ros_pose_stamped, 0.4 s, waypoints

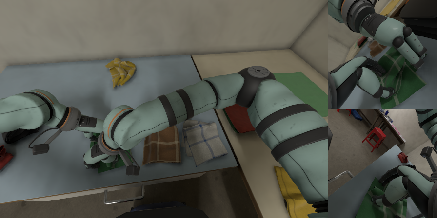R 339 149 141, 0 1 -100, -11 99 1, 35, tips 12 13 104, 18 61 105, 3 61 105. L 420 159 141, 0 -2 -100, -11 99 -2, 40, tips 13 -10 104, 18 -63 105, 4 -64 105. Base. Head -5 38. Camera 227 -7 566, 57 -7 -82, -8 -100 3
right_pose: {position: {x: 0.3388, y: 0.1490, z: 0.1406}, orientation: {x: -0.056, y: 0.998, z: 0.007, w: 0.001}}
right_gripper: {position: 0.0347}
right_thumb: {thumb_x: 0.0120, thumb_y: 0.0134, thumb_z: 0.1037}
right_index: {index_x: 0.0178, index_y: 0.0605, index_z: 0.1047}
right_middle: {middle_x: 0.0034, middle_y: 0.0608, middle_z: 0.1049}
left_pose: {position: {x: 0.4197, y: 0.1593, z: 0.1408}, orientation: {x: 0.054, y: -0.998, z: 0.011, w: 0.002}}
left_gripper: {position: 0.0403}
left_thumb: {thumb_x: 0.0132, thumb_y: -0.0105, thumb_z: 0.1038}
left_index: {index_x: 0.0178, index_y: -0.0632, index_z: 0.1054}
left_middle: {middle_x: 0.0036, middle_y: -0.0635, middle_z: 0.1050}
base: {forward: 0.0000, left: 0.0000, turn_left: 0.000}
head: {pan: -0.087, tilt: 0.664}

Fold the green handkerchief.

right_pose: {position: {x: 0.3392, y: 0.1488, z: 0.1597}, orientation: {x: -0.056, y: 0.998, z: 0.009, w: 0.001}}
right_gripper: {position: 0.0231}
right_thumb: {thumb_x: 0.0130, thumb_y: 0.0185, thumb_z: 0.1036}
right_index: {index_x: 0.0178, index_y: 0.0593, index_z: 0.1047}
right_middle: {middle_x: 0.0034, middle_y: 0.0603, middle_z: 0.1046}
left_pose: {position: {x: 0.4203, y: 0.1606, z: 0.1599}, orientation: {x: 0.053, y: -0.998, z: 0.012, w: 0.002}}
left_gripper: {position: 0.0203}
left_thumb: {thumb_x: 0.0130, thumb_y: -0.0205, thumb_z: 0.1032}
left_index: {index_x: 0.0178, index_y: -0.0583, index_z: 0.1040}
left_middle: {middle_x: 0.0036, middle_y: -0.0607, middle_z: 0.1045}
base: {forward: -0.0001, left: -0.0001, turn_left: 0.000}
